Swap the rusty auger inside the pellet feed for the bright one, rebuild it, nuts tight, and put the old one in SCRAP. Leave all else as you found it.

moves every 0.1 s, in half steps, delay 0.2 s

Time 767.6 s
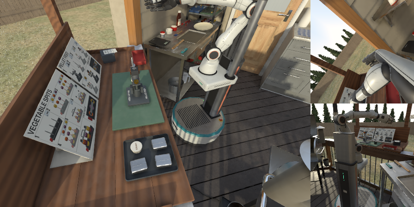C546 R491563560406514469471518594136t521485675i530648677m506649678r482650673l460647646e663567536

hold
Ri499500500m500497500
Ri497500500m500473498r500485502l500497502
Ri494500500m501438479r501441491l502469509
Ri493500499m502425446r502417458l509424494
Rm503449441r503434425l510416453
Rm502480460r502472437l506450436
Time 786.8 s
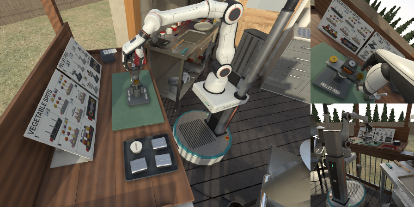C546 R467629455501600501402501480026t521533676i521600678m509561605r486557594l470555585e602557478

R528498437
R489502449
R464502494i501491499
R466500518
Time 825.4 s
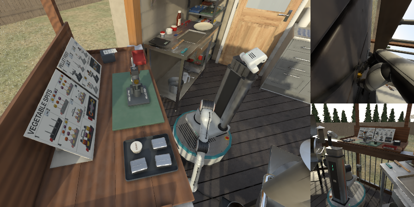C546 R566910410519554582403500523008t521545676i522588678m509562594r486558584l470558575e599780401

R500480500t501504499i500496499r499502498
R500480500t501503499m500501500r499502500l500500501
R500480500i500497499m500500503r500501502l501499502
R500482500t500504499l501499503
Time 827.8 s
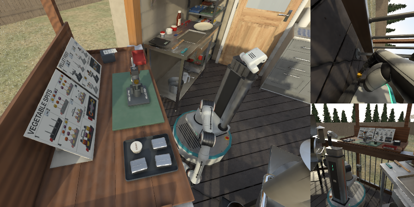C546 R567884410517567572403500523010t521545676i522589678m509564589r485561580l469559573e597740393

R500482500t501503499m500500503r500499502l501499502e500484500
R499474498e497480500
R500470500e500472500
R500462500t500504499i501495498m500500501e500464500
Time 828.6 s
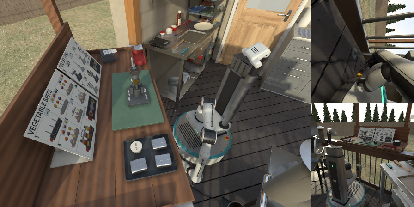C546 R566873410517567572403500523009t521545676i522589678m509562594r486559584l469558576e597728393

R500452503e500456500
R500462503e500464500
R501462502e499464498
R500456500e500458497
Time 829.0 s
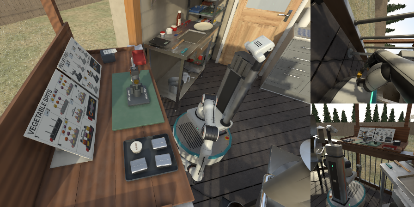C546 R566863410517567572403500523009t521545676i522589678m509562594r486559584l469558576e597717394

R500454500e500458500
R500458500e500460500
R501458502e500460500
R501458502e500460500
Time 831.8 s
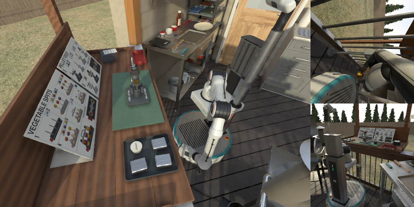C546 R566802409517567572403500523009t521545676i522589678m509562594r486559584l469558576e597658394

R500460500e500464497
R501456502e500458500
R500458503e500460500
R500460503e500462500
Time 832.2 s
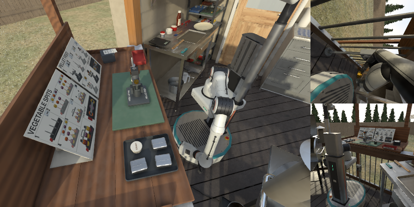C546 R566795409517567572403500523009t521545676i522589678m509562594r486559584l469558576e597649394

R501464502e500466500
R500470500e500472500
R500478500e500480497
R501482502
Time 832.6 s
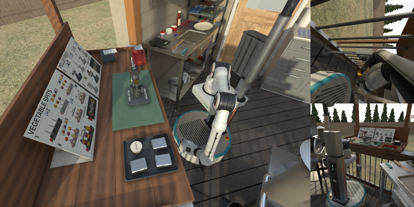C546 R566786409517567572403500523009t521545676i522589678m509562594r486559584l469558576e597642393

hold
hold
hold
hold
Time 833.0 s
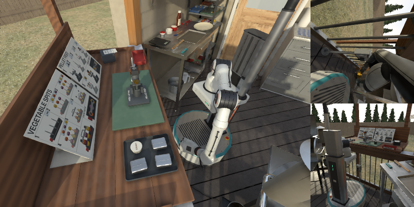C546 R567784410517567572403500523009t521545676i522589678m509562594r486559584l469558576e597640393

R498496501
hold
R502482496497500500500
R505456488493500501500
R509426479487498503500t499505499i500495500
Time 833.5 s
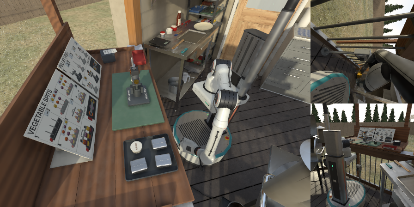C546 R566783409517567572403500523009t521545676i522589678m509562595r486559584l469558576e597638394

R512404474484498503500
R512396471484498503500t500506499i501494499m500500499
R512390471483498504500t501507499i501492498m500501498r500501498l501501499
R512392471483498504500t501508498m500501497r500501497l500501498
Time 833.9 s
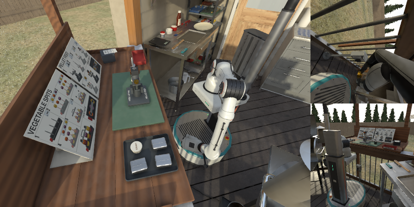C546 R569762402514577562402501521009t520545676i522589679m509562594r486559584l469558576e601616397

R514392470484498503500i501491497m500501497r500501497l500501497
R512392471484498503500t501510497i501490497m500500497r500501497
R511392473484498503500m500500498
R509392474484498503500
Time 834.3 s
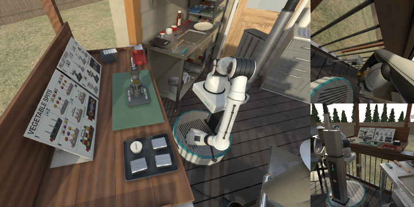C546 R571739395510586551402501519009t520546676i522588678m509564590r486561580l469559573e606593408

R506392476484498503500
R505392481483500504500
R502390483483500504500
R498388486481500505500
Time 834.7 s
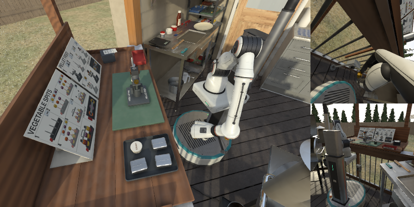C546 R572720390508591540402500518009t520546676i522588678m510564589r486561580l469559573e610575424

R495388488480500504500
R493392495481500503500
R490390498480500504500
R487388500478500505500
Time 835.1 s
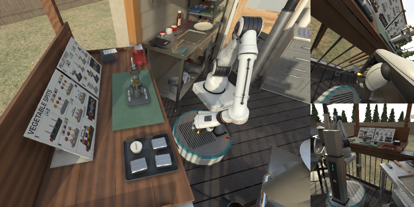C546 R572696386505597525401500517009t520546676i522588678m510564589r486561580l469559573e613562445

R485390504480500504500
R481392505478502502500
R478394505477502504500
R467396507477502504500
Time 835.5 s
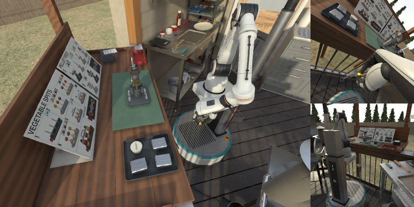C546 R568673385502600508402500517009t520546676i522588678m510564589r486561580l469559573e616556468

R452404509477502504500
R431418511475502505500t501508498i501492498
R415438514477500506500t501507498i501493498
R404460513480500507500t501506499i501494499
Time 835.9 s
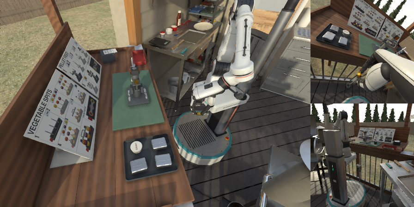C546 R555650386499599487402501518009t520546676i522588678m510564589r486561580l469559573e620555486

R395480512481502505500t501507498i501493498
R391496513482502507500t501508498i501492498
R392508512485500507500t501509498i501491498
R392514512487500506500t501510498
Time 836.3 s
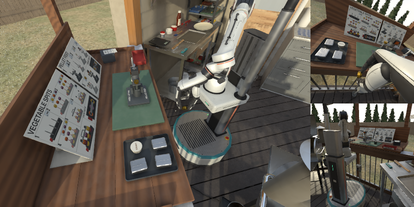C546 R536647387497597475402502518009t520545676i522588678m510564589r486561580l469559573e622556487

R391516513487502506500i501490497
R391518513487502506500
R392520512487502506500
R404536510487502506500
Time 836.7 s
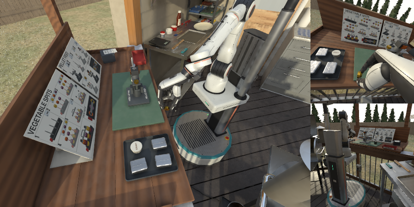C546 R509651389495593465402502517009t520546677i522588678m510563589r486561580l469559573e617555479

R421562506487502506500
R443574503488502505500
R467564501491502505500
R486546502
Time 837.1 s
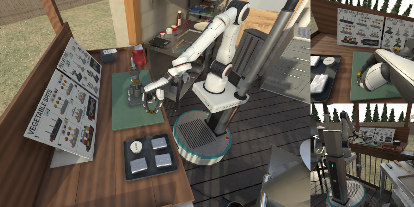C546 R495661389494590457401501517009t520546677i522588678m510563589r486561580l469559573e605557470

R497532503497502503500
R501520502498502501500
R501508502t501508498i501492498
Rt501507498i501493498
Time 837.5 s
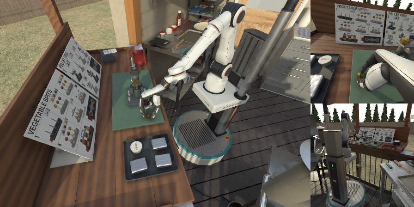C546 R493669389492589455402500518009t520546676i522588678m510563589r486561580l469559573e601558468

Rt501508498i501492498
Ri501491498
Rt501504499i501495499
R501500502t500500501i500499500
Rt500499500i500501500
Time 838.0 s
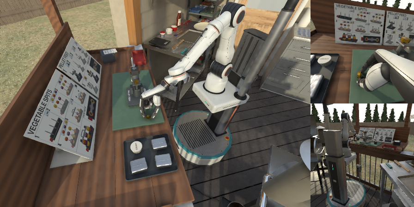C546 R492669389492589455402500518009t520546676i522588678m510563589r486561580l469559573e601558468

Rt500498500i500501500
Rt500497499i500501499
Rt500496500i500502499
R501498502t500489500i499508499m500499506r500499502l500499502
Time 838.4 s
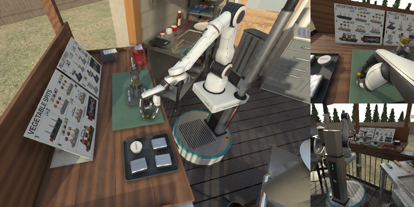C546 R492669389492589455402500518011t521545676i522591679m510563589r486561580l469559573e601558468

Rt500486501i499509500r500497509l501497508
R499490498506500501500t501487500i500505500m500497507r500499507l500499506
R498478494514500498500t500492500m499499508r500499503l501499503
R497466490525500495500t500499500m499500507r500500503l501500502
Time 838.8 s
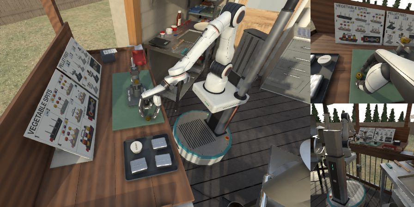C546 R492668389492590457402500518028t521531676i521599678m510562596r486558587l469557579e601558467

R497462487533500493500t500504500m500502505
R498468486536500493500m500500503r500500503l500500502
R500482487538500492500t500503500m500500503r500500503l500500502
R499492490538500492500l500500502
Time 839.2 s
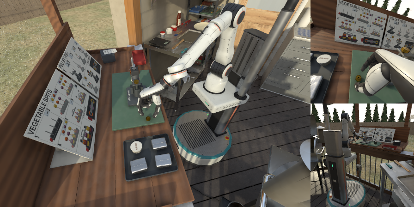C546 R492662387496597477402500519027t521532676i522599678m509562603r486558590l469556581e599559463

R498496491539500494500r500499502l501500502
R499498493539500494500r500499502
R499498493536500493500l501499501
R498500491536498493500l500499501
